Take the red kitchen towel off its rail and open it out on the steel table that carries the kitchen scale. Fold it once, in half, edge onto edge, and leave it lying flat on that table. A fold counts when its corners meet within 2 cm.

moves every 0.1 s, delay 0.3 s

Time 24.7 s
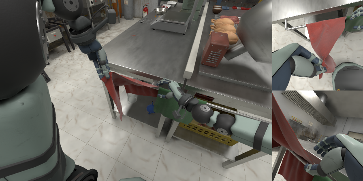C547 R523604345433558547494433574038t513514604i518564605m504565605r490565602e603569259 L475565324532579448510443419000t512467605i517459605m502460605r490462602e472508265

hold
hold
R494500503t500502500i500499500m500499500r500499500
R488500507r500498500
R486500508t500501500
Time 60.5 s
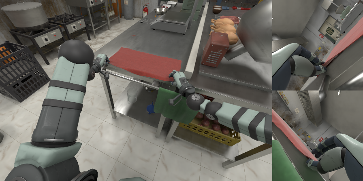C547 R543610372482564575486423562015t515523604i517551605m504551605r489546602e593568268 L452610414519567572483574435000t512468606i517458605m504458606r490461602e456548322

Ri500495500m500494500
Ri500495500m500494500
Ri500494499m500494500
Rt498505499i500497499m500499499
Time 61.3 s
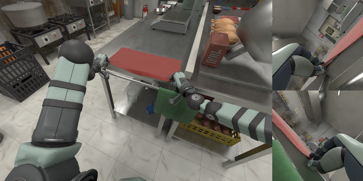C547 R543610371482564575486423563003t514524605i517539605m504539605r489538602e593568268 L452610414519567572483574435000t512468606i517458605m504458606r490461602e456548322

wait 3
R500490498 L499490498
R500482496 L498481497
R500474496e504488494 L498473496t501487496i500507498m500505498
R499473496t499507498i499496499e503488494 L499472495t502486495i499508497m500505497
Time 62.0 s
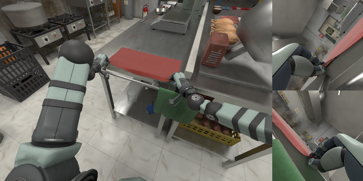C547 R543611371482564574486423563000t515526605i518539604m503538604r489538602e593568268 L452610414519567572483574435000t512468606i517458605m504458606r490461602e456548322

R499482496t500508498m500499500 L500482496t502484495
Lt502483494i499509496m500506497
R500499500t500508498i500494498m500498500 L500499500
Lt502482493i499510496
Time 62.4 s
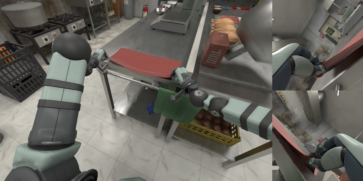C547 R543600370483564575486423562000t513529604i517540605m503538604r489538602e594561265 L451599412519567572483574435000t512468606i518458605m504459606r490462602e456540318

Rt500509497m500498499
Ri499494497 Lt502482493
Li499511496
Lt502481493
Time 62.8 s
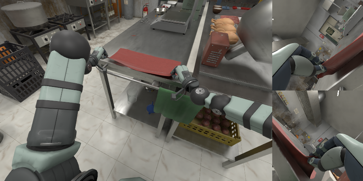C547 R543600370483564575486423563000t513529604i518539605m503537605r489538602e594561265 L451599412519567572483574435000t512467605i518458606m503459606r490462602e456540318

Lm501506497
Lt502479493i498511496
Lt502479492m501506497
R500489497 L499489498t502478492
R501472496 L497472497t501478492
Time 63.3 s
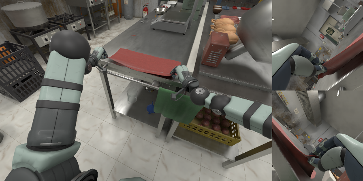C547 R543600370483564575485423562000t514530604i519540605m503537605r489538602e594561265 L451599412519567572483574435000t513467606i519459605m503460606r490462602e456540318

R500459494 L496459496m502506497
R499455493 L497456495t500477491
R499456495e499480490 L498457495i493511495
R499456496e498481491 L499456496m500507496
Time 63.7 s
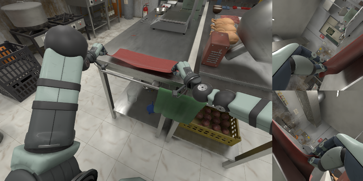C547 R543592369483564575485423562000t514530604i519540605m503537605r489538602e595558263 L450591412519567572483574435000t514466606i523459605m502461606r490462602e456537316

R500457496e497480490 L499456497t500477490i494513494
R499456495e495481491 L499456496t500476490m499508496
R499456495 L499456495i497515493
R499456495 L499457495
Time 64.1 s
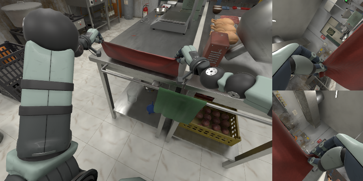C547 R542573368482564575485423562000t514530604i519540605m503537605r489538602e594548258 L449572411519567572483574435000t515466606i520457606m505460606r490462602e456528308

R500468497 L499467497t501475490
R501488500 L501487500i498516493
R506504511 L506504512
R514514527 L514514528
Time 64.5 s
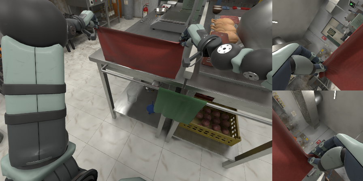C547 R542553366483564575485423563000t514530604i519540605m503537605r489538602e591537254 L448552409519567572482574435000t514466606i518456606m504460606r490462602e456520300

R518520537 L518520537
R520524540 L519524539t501474489
R518527535 L517527535
R515530528t500510497i498493497m501498499 L515530529
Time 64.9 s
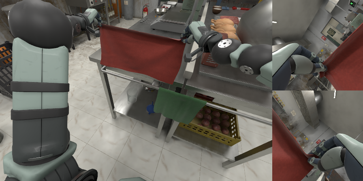C547 R546556375483564574485424563000t514530604i519540605m503537605r489538602e590540258 L453555418519567571482574435000t514466606i519457606m504460607r490462602e456524305

R510524518t500509497 L510524519
R505511507 L504510506
L501500498
hold
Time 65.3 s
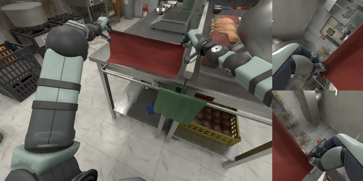C547 R553569389483565574485424563000t513530604i518540605m503537605r489538602e584551268 L459569433519567571483574435000t514466606i519457606m504460607r490462602e456537316

hold
hold
hold
R500500499 L500499499
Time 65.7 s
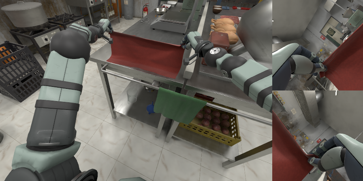C547 R553571391483564575485423562000t513530604i518540605m504537605r489538602e583554271 L460570434519567572483574435000t514466606i519457606m504460607r490462602e456540318

L500499499
hold
hold
hold
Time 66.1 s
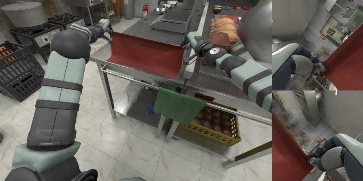C547 R553571391483564575485423562000t513530604i518540605m504537605r489538602e583554271 L460570434519567572483574435000t514466606i519457606m504460607r490462602e456541318

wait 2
R504503505 L506497509
R507508511 L511498519
R507521514 L509515518
R507530511 L505531510
R505535505 L503537502
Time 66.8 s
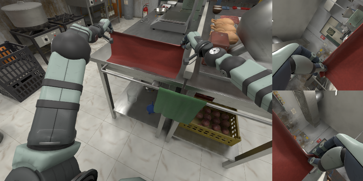C547 R554571393483564575485423562000t513530604i518540605m504537605r489538602e582556272 L461569437519567572483574435000t514466606i519457606m504460607r490462602e456543320

R502535500 L501537497
R499533495e502524503 L499536492
R497530491 L496533488
R495525485 L494526483
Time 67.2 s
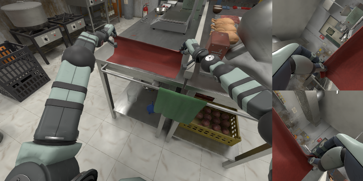C547 R556584397482564574485424563000t513530604i518540605m504537605r489538602e578565276 L463581442519567571483574435000t514466606i519457606m504460607r490462602e455553324

R492517480 L492518480
R491511478 L491512478
R492509480 L491508479e506494497
R496505488 L494504487
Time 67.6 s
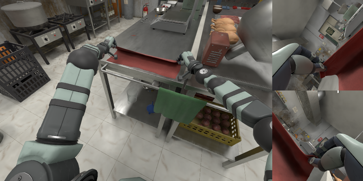C547 R554599393483564575486423562000t513530604i518540605m504537605r489538602e584571274 L461597437519567572483574435000t514466606i519457606m504460607r490462602e457554324

R499501495
L500500499
hold
hold
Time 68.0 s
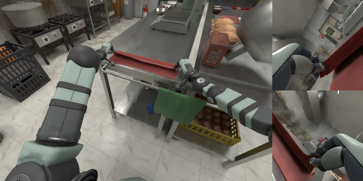C547 R552602387483564575486423562000t513530604i518540605m504537605r489538602e587570272 L458601431519567572483574435000t514466606i519457606m504460607r490462602e459552324

hold
L500498498
R501498498 L500497497
hold
R500498498 L501498498
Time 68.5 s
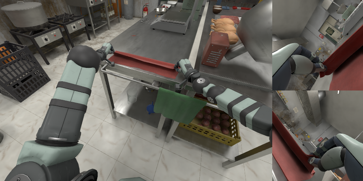C547 R552602387482564575485423562000t513530604i518540605m504537605r489538602e587570272 L458601431519567572483574435000t514466606i519457606m504460607r490462602e459552324

hold
hold
hold
hold
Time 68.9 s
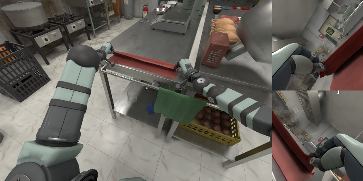C547 R552602387483564575486423562000t513530604i518540605m504537605r489538602e587570272 L458601430519567572483574435000t514466606i519457606m504460607r490462602e459552323

R497502490 L495502486
R493506481 L491505474
R492508479 L491507471
R493509482e507505496 L492509475
R496511490 L495511486
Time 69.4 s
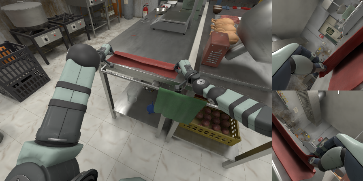C547 R550603384482564575486423562000t513530604i518540605m504537605r489538602e588569271 L457602426519567572483574435000t514466606i519457606m504460607r490462602e459551323

R499511497 L499510495
R499506499 L500506499
hold
hold
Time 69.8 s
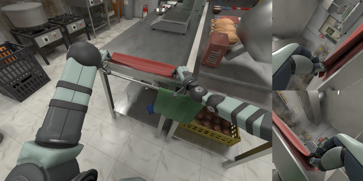C547 R548608379483564575486423562000t513530604i518540605m504537605r489538602e591571270 L454607419519567572483574435000t514466606i519457606m504460607r490462602e461549322

R501499498
hold
hold
R500500499
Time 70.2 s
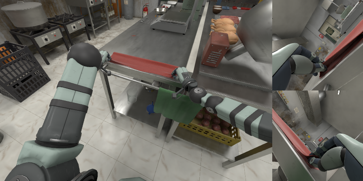C547 R548609379482564575486423562000t513530604i518540605m504537605r489538602e591571270 L454608419519567572483574435000t514466606i519457606m504460607r490462602e461550322

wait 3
R501497499t500507498i499495498m500499499r500501500 L500496498t500477491i497514494m500506496r500499500
R501495499t500502499i500502500m499506500r500507500 L500494499t499490496i498505498m499498498r499493500
R501493498t500497500i500511501m500512501r500511501 L501493499t498504498i499494499m499490499r500489501
R500493498t500495500i500515501m500513500r500512500 L501493498t498510499i499490500m500489499r500487500
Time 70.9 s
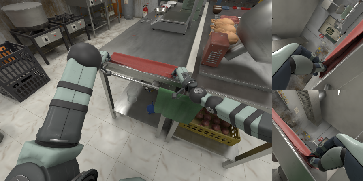C547 R548609379482564575485423562000t513530604i517540605m504538605r489539602e591571270 L454607419519567572483574435000t515466606i519457606m504460606r490461602e461549322

R500494499t500494501i500512500m500511500 L500494498t499511499i499489499m500488500r500490500
R500496498t500497501i500505500m500506500r500506499 L500496498i499493500m500494500
R501498496 L500498496t500503500
R502499493r500502500 L499498493i500501500
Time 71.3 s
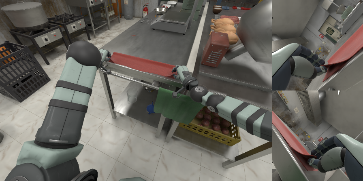C547 R548606379482564575486423562013t513526604i517553605m503551605r489551602e591570269 L454605419519567572483574435012t513473605i518448605m503449605r489448602e461548322

R503499488 L498498488t500499500i500501500
R504499484 L497498484
R505498480 L496498480
R505496477t500499500i500501500m500501500r500501500 L495496477t500502500i500498500m500498500r500498500
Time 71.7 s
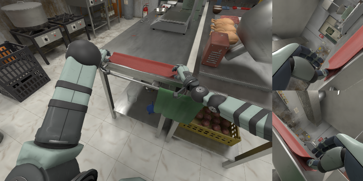C547 R548606377482564575486423562016t513525605i517554605m503553605r489554602e592569268 L453605417519567572483574435017t512476605i517446605m503446605r489446602e461547321

R506488472t500495500i500504500m500505500r500505500 L493488472t500505500i500494500m500495500r500495500
R507480466t500499500i500501500m500501500r500501500e521487474 L491479467t500502500i500498500m500499500r501499500
R509472460t500497500i500503500m500503500r500503500 L490471461t500504500i500496500m500497500r501497500
R509470461t500495500i500506500m500505500r500505500 L491469461t500506500i500495500m500494500r500494500
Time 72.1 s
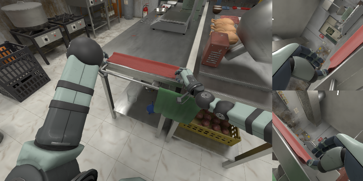C547 R550605368483564575486423562017t513525605i517554605m503554605r489555602e598566263 L451603408519567572483574435018t512476604i517446605m503445605r489445602e463545320

R505480475t500491500i500509500m500509500r500509500 L494479475t500509500i500492500m500491500r500491500e495486492
R501494492m500508500
Ri500504500 Li500496500
hold
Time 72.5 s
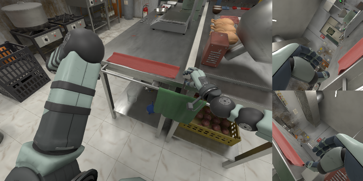C547 R554593353483564575486423562031t513518605i518561605m503561605r489562602e608557249 L447591393519567572483574436033t512483604i517438605m503438605r490437603e465537315

Rr500501500
hold
R500498497 L499499497
hold
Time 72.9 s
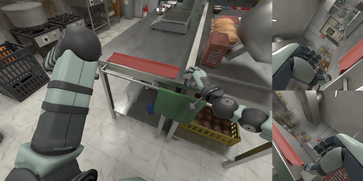C547 R554593352482564575486423562039t513514605i518565605m503566605r489566602e608557248 L447592392519567572483574435040t512487604i517434605m503434605r490434603e465536314

R500499499 L499500498
hold
hold
hold
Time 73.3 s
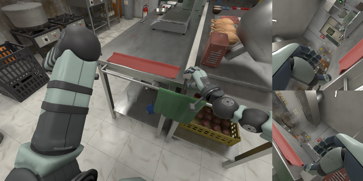C547 R554593352483564575486423562040t513514605i518565605m503566605r489566602e608557248 L447592392519567572483574435040t512487604i517434605m503434605r490434603e464537315

hold
hold
hold
hold
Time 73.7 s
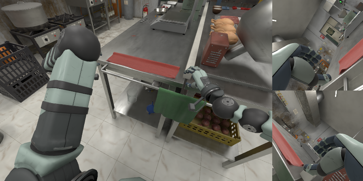C547 R554593352483564575485423562040t513514605i518565605m503566605r489566602e608557248 L446592392519567572483574435040t512487604i517434605m503434605r490434603e464537315

hold
hold
hold
hold
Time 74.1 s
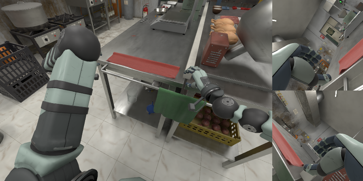C547 R554593352483564575485423562040t513514605i518565605m503566605r489566602e608557248 L446592392519567572483574435040t512487604i517434605m503434605r490434603e464537315

done
